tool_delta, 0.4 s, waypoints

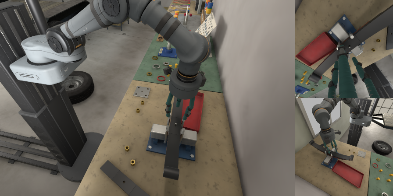R 131 482 440, 1 99 13, -21 13 -97, 63. Base. Camera 669, 1 68 73, 100 -2 0

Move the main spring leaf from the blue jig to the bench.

R503507539499501500500
